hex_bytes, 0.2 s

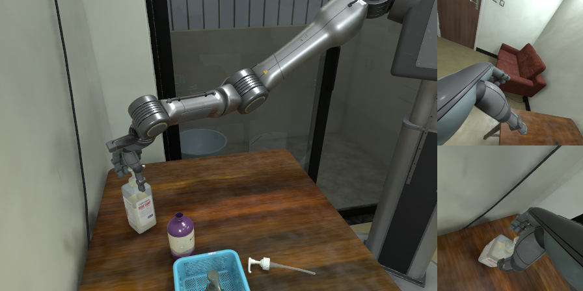R -255 476 682, 0 100 1, -71 0 70, 84, tips 18 6 148, 25 106 149, 5 109 149, -15 106 145, -32 106 130. L 588 318 91, -79 52 -32, -42 -8 91, 114, tips 18 13 147, 25 -124 148, 5 -124 149, -15 -125 145, -33 -123 122. Camera 647, -1 48 88, 100 2 0

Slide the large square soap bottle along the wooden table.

8048027B18008008002F47FE7EC8028018107FE80080E8017FF8128007FC8377F5800801800800800800000800800800800800800800800800800800800800800800
